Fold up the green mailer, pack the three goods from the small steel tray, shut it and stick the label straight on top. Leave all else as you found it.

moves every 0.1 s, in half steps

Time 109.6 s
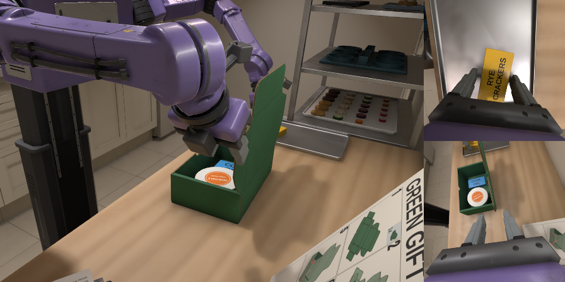C525 R508556366530576557589501453040e418513375 L552604506523595480434500425073e501506576

L500500500500500500460
L500500500500500500465
L500500500
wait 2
L500472500
L497442495
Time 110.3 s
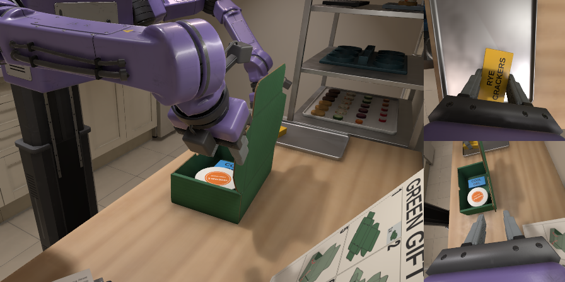C525 R508556366530576557589501453040e418513375 L552603506523595480434500425053e500506576

L480414473500496500500
L458404444500490500500
L438412414500484500500
L425426394500482500500
L418444379501480502500
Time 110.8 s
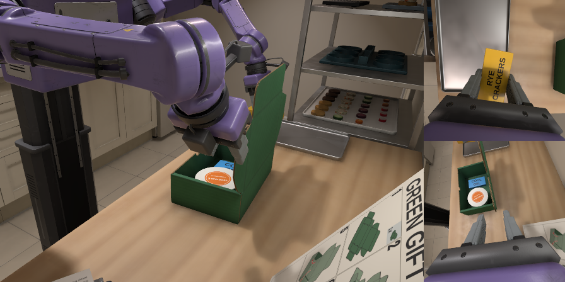C525 R508556366530576557589501453040e418513375 L544586494525595481440500420053e500498574

L418456372500480500500
L424468366500480500500
L428478361500482500500
L433488358498484501500
L437496353498486501500
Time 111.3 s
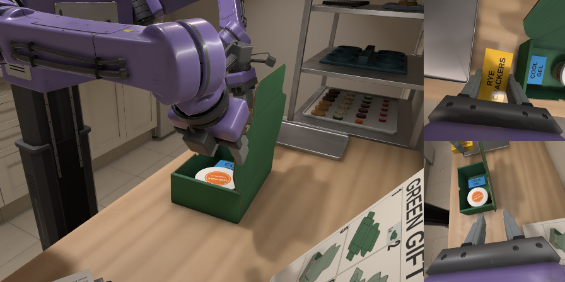C525 R508556366530576557589501453040e418513375 L530580470527595486451501413053e505489549

L443502351497488499500
L448512352
L457536365497496499500
L468564389
L482584428
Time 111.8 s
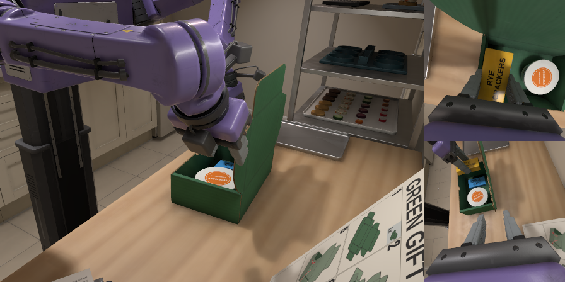C525 R508556366530576557588501453040e418513374 L519584439528595487457501410053e505493520

L493590464
L500580488
L502564499500500500517
L502540503
hold
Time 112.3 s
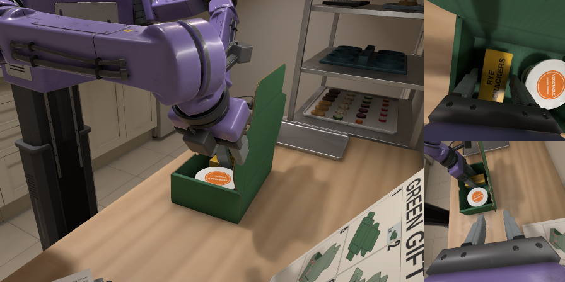C525 R508556366530576557589501453040e418513375 L518599434528595487457500410070e505503512

hold
hold
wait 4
L500498500
hold
hold
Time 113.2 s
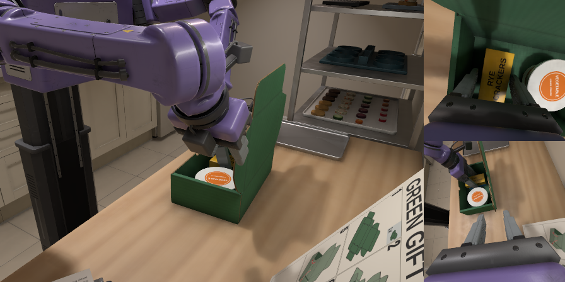C525 R508556366530576557589501453040e418513375 L518600434528595487457500410070e505503512

L497472502
L494440506
L493400514499506498500e495434539
L496380531495516496497e495422568
L517382558492538491500
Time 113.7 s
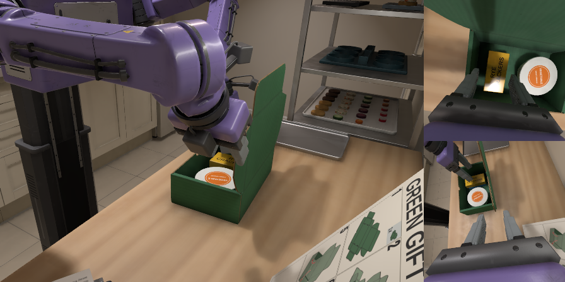C525 R508556366530576557589501454040e418513375 L517585437529594484453499412067e504495518

L537400588488560489490
L553422609485578484500
L560434616485588484489
L563432602490594488500
L562420579497596492494
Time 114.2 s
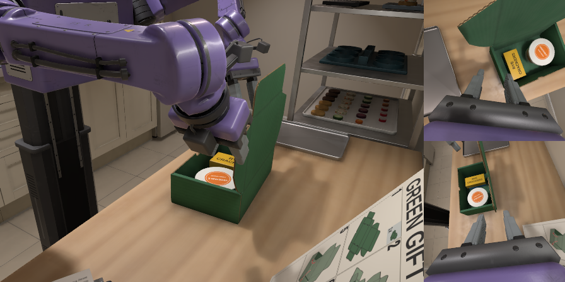C525 R508555367529576557589501454040e418513375 L528568458522589461413500451039e504490554

L563406545508596497500
L563396516516598502500
L569404485520598506500
L572420464519598507500
L570452449511584505500
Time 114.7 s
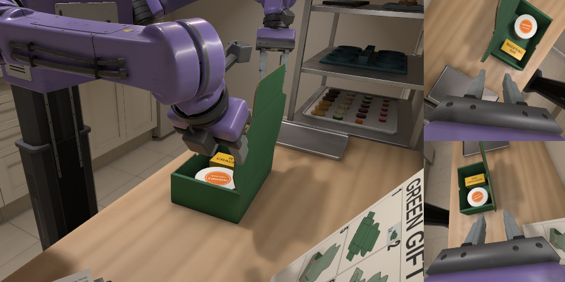C525 R508556366530576557588501453040e418513374 L543550459494594466401500516040e504490553

L560480446504568502500
L541498461500542500500
L522500479
L508500495499508498500
hold
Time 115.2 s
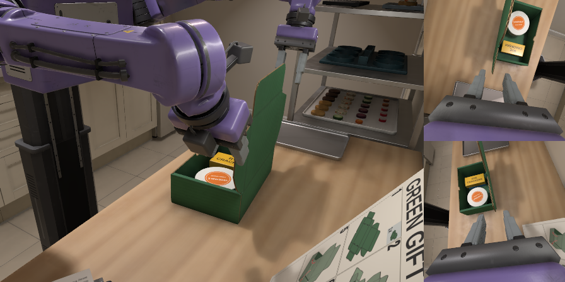C525 R508556366530576557589501453040e418513375 L549549453486594469408499540040e507492537

hold
hold
Le503508505
Le510524508
Le514538510
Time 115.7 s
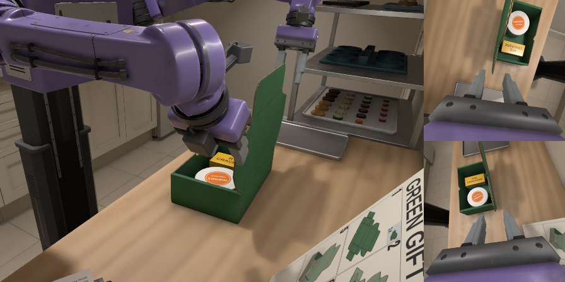C525 R508556366530576557589501453040e418513375 L549549453486594469408499540040e507494537

Le515548512
L500500500e515552509
Le513552508
Le513552501
Le510552501
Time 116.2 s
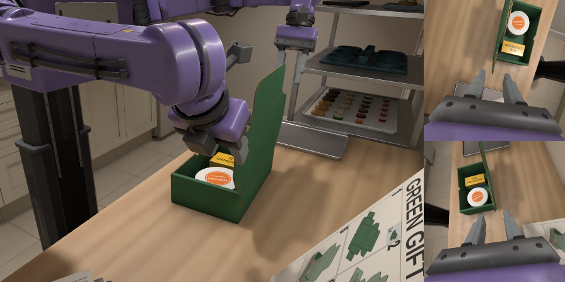C525 R508556366530576557589501453040e418513375 L549549452486594469408499540040e510504539

hold
hold
hold
hold
hold
R505506511 L496520493
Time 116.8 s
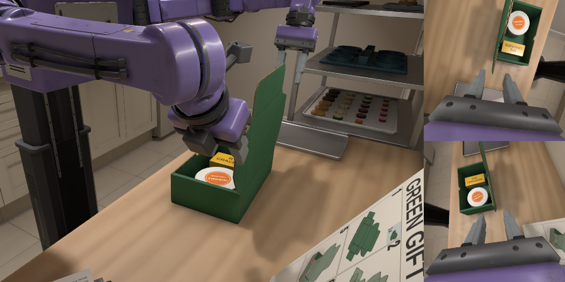C525 R508556366530576557589501453040e418513374 L549549453486594469408499540040e511508539

R510516522 L493542486
R515532538498498501500 L490560481
R519542543 L490566478
R520544542 L491558479
R518540534 L493546486500500500460
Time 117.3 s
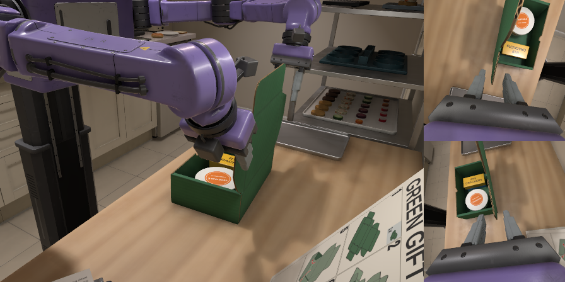C525 R512563374529577557589501454040e418516375 L547560449486594469408499540037e512513537

R513534527 L495528492
R508524519
R505516511
hold
R503504501
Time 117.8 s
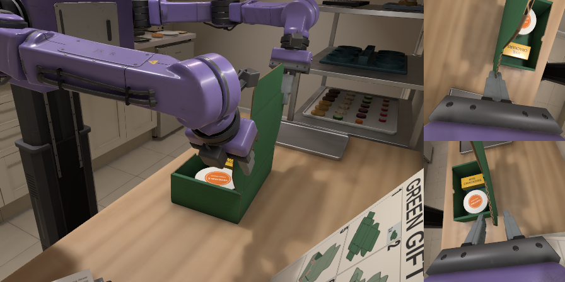C525 R513567377529577557589501454040e419518375 L547562448487594469408500539002e512514537

R502500499500500500460
hold
hold
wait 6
R499500496
hold
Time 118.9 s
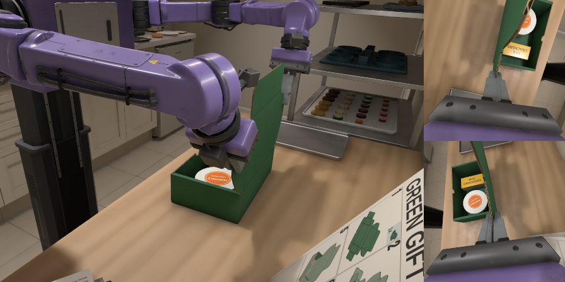C525 R513567377529577557589500454006e419518375 L547562448487594469408500539002e512514537

hold
hold
R496502501500514500500 L493508500499486503500
R491502504500530500500 L488508500501472502500
R484502508500548500500 L479508502501452502500e501516535
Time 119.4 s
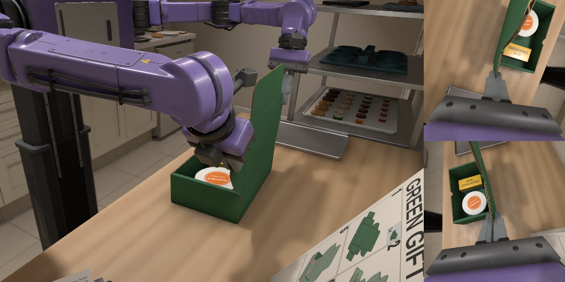C525 R512566377534577554584500446006e415518373 L546562448490594468405500531002e512514539

R480502513500562500500e392502444 L473508503501438502500
R479502519500572500500 L469508501501428502500
R479502523500576500500 L468508499501424502500
R482502527501576497500 L468508495502422503500
R485502529501576497500 L470508491502422503500
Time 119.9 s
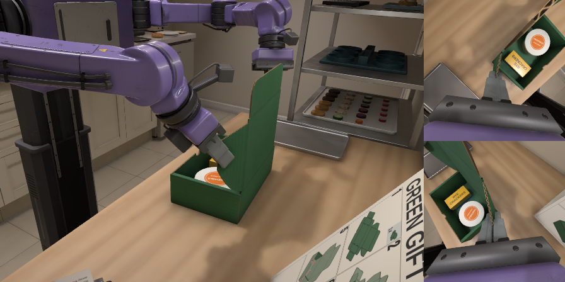C525 R508566381556577530547499412006e395517364 L540562449508594466402501481002e511517547

R488502529501576497500 L472508490502424503500
R491502530502576499500 L472508487502424503500
R495504532501576497500e504478502 L473508484501424502500
R498504533501576497500 L472510483501424502500
R502504532501576494500 L475510480498424501500
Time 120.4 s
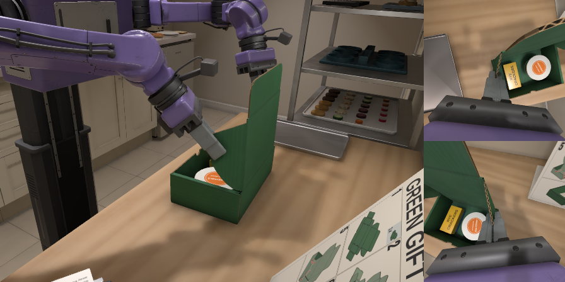C525 R506567388565576496495499400006e392511363 L534562446525593473426501433002e512515545

R504504531500576493500 L477510479497424499500
R504508531498574487500 L475514480492426496500
R500512529496570479500 L471518485488432486500
R489522527487552463500 L465528497480452473500e500514486
R478532524481532450500 L459538507474470457500e502524506
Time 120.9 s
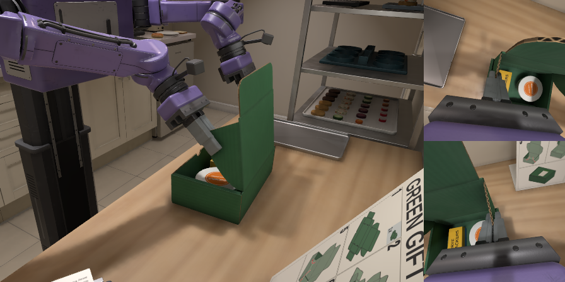C525 R505569394567565463452500413006e403510366 L528564443547586481463499407002e512514537

R470542520475514440500 L456548517471488445500e502530518
R465548516470502436500 L457556521470498440500e502526513
R467552512467494435500 L461562521473506437500
R471552510465490439500 L465562520475510437500
R477544505465486451500 L473554520485514448500
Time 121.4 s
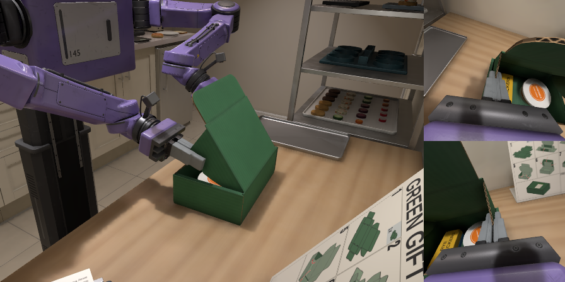C525 R499578396587521455453503412006e405521367 L521575447578552465461497408002e512519538

R482534502468484466500 L480542518494516458500
R488520500478488481500 L487526513501512476500
R493510500 L493514507502508489500
L496506505
hold
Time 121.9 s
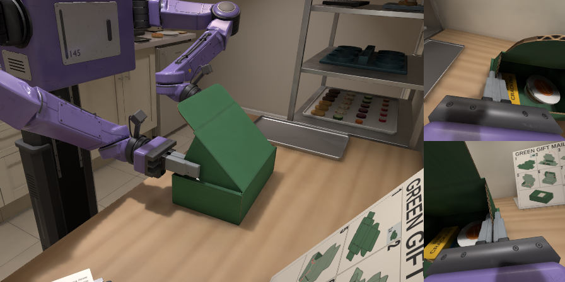C525 R497582396591505459459497409006e406526368 L519579449583539459455502411002e512520536

hold
hold
L500500500500500500500
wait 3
L500500500500500500520
hold
hold
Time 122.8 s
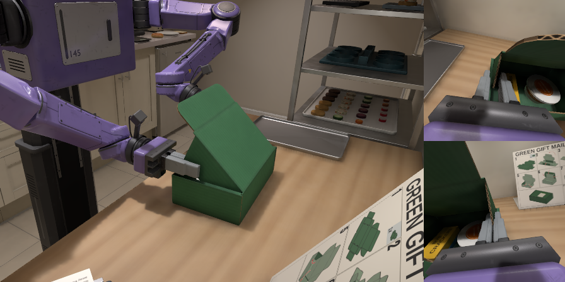C525 R497582396591505459459497409006e406526368 L519579449583538459455503411022e512520536

hold
L491496504
L469488515501498502500
L453474531499494510500
L455456549496486527500
L473442561490476547506
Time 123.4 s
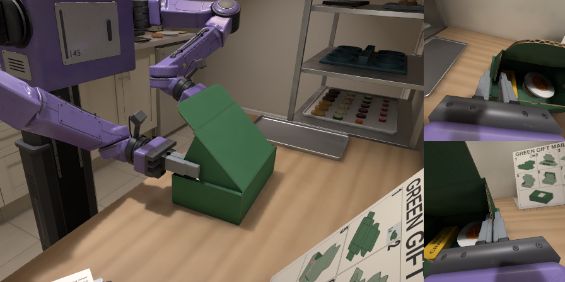C525 R497582396591505459459497409006e406526368 L513575453582543461457500410022e512517537

L500436565486466566500
L519434562484458578507
L526432547481450580500
L527428530478444576508
L522424507478436572500
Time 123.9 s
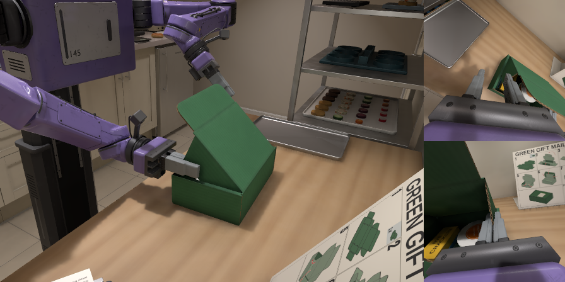C525 R497582396591505459459497409006e406526368 L515564464564572474487477403043e510516556

L518422491479430566508
L511422476480424561500
L508424461482420557508
L504432445483418554500
L502446420485420550507
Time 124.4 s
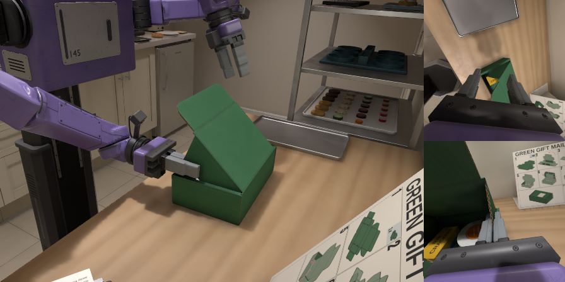C525 R497582396591505459459497409006e406526368 L519547459533594489553472420059e511512547

L497470390487424542500
L488500376493434533504
L470536388499448527500
L456564421505462526500
L453578464510478529500
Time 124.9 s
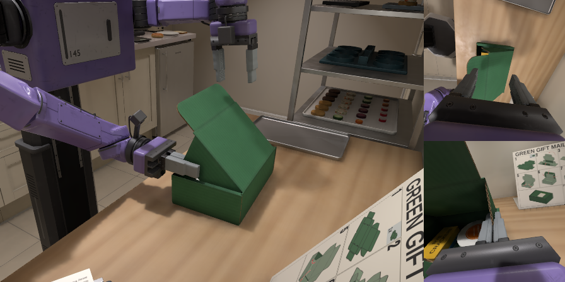C525 R497582396591505459459497409006e406526368 L515547438511599495588488454070e510513522

L460582493513490534500
L471582507515498538500
L483584507513500530505
L499584498504502507500
L516578492492500481500
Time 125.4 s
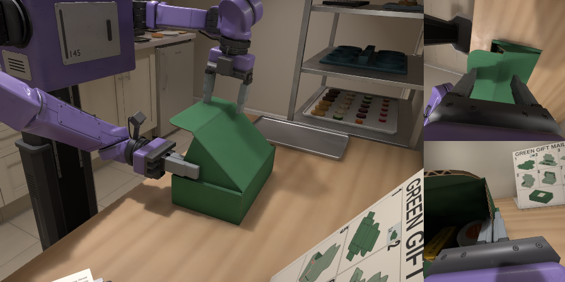C525 R497582396591505459459497409006e406526368 L509563437489599505590512458076e508522517

L532566486483500463500
L539550484479500457463e502546525
L538530485480502458500e503530522
L530518487484502465500e502520518
L522508493
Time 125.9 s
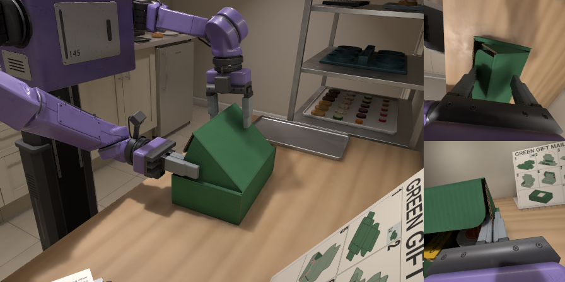C525 R497582396591506459459497409006e406526368 L515572434513599493590485458075e509529521

hold
hold
R500500500499498498500 L500504500
hold
hold
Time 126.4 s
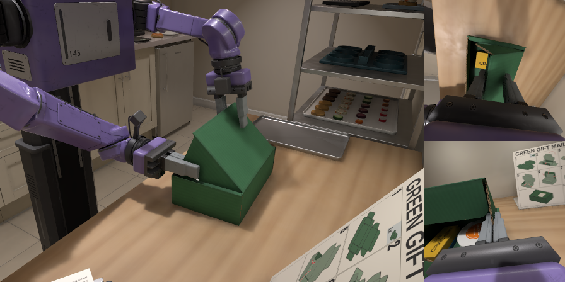C525 R497582396591505459459497409006e406526368 L516572434518598491589480458040e509529522

hold
R500500500500500500514
hold
R500500500
R500500500
R491500504
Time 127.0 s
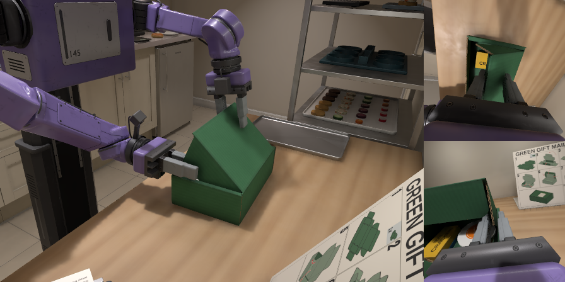C525 R497582396591505459459497409020e406526368 L516572434518598491589480458040e509529522

R468498514
R437496520497500502500
R403496520492502505500
R386494501477504515500 L500506500499500498500
R388496454457510529500 L499510498496502491500
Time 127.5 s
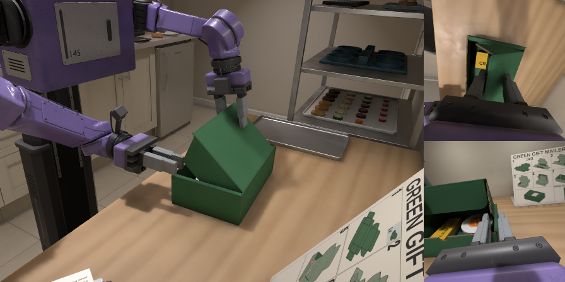C525 R484581399591506459459492409020e400526365 L516572434518598491589480458040e509529522

R401496407437514539503 L496520498492502481500
R409496376425516547500 L493534500486504468500
R413496364421516552500 L488544503480502458500
R413494361420518553500 L486552504476502453500
R413494364420518553503e368482503 L486546507479502461500
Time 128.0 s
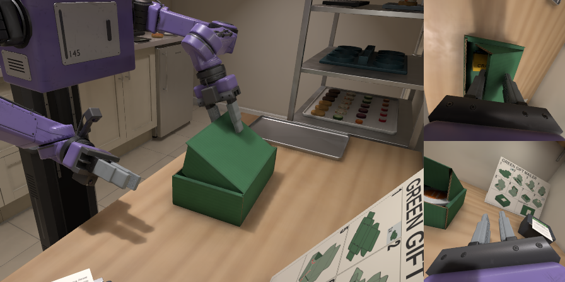C525 R466580380584510447461444427023e378517361 L515577434536592483583460460040e509533527

R414492365418518554500 L487532506493502486500
R419494374425516549500 L491516504503502508506
R434494395438514541500 L491508504510502519500
R446496418452510532500 L492504503510502519500
R459498438462508525500e455500515 L493504504510502519500e500498493
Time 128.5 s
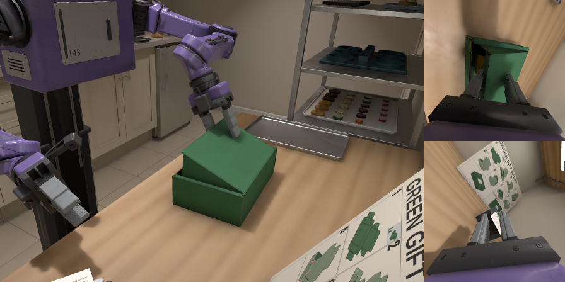C525 R449578353574505433484405474026e352518365 L512582435540590481581455461047e509535528

R463498443465508523504e511464498 L493502504509500518507e498502494
R469494439467508522500 L490502507511500524500
R478492431468508521500 L488500508514500529524
R488492441477506515500 L482500509516502535500
R493496464485504510500 L478496510517502537500
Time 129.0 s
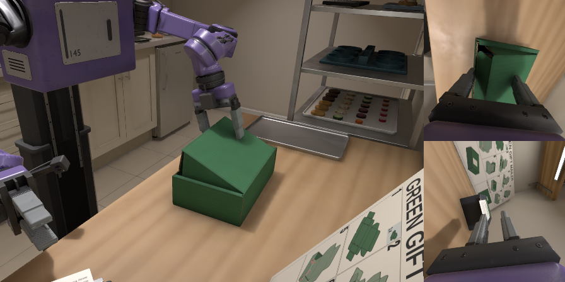C525 R443578341571501429498400497030e355511364 L510582436524596488587473458080e509535526

L478504510515502533500
R498500497498502501500 L479514509512500526503
L486526507509500518500
L487536506509500513500
L490538507
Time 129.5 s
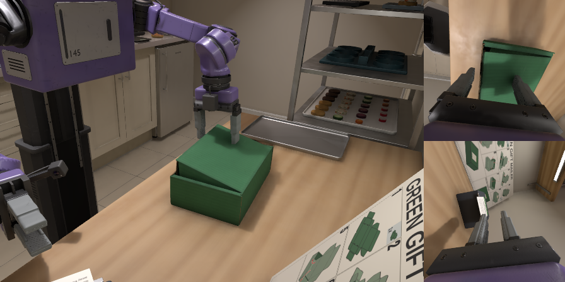C525 R443578339570500429500400500030e355511364 L507584438507600496590492456083e508536523

L493536504503500505500
L495526503
L498516501501500502503
L499494503
L503470501
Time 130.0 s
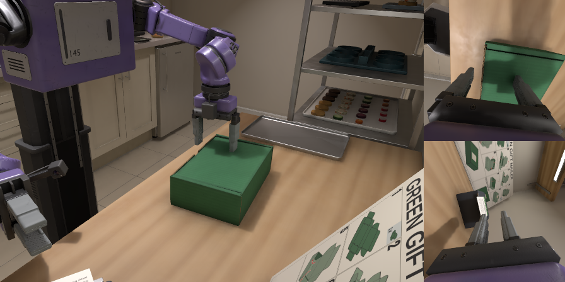C525 R443578339570500429500400500030e355511364 L506589438505600498590495456086e507538523

L522450505490500507500
L547442510480500513480
L571444518468502521500
L586452522462502525460
L585462523463502524465
